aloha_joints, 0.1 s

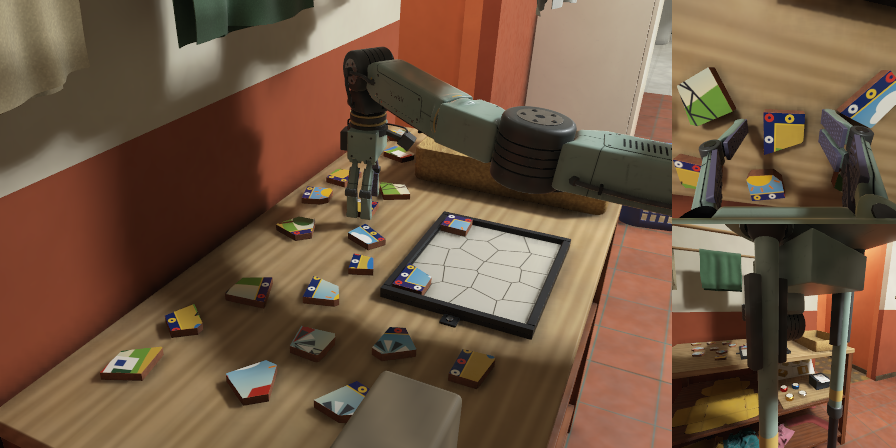R joints 4 95 90 49 86 94 136, 823 -327 25, 0 0 -100, 15 99 0, 87. Torso joints 554. Base. Camera 707 776 560, 14 -87 -47, -99 -16 0
[0.068, 1.661, 1.563, 0.858, 1.502, 1.637, 2.365, 0.73, 0.554, 0.000, 0.000, 0.000]

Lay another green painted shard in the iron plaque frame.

[0.069, 1.661, 1.563, 0.858, 1.502, 1.637, 2.365, 0.39, 0.554, 0.000, 0.000, 0.000]
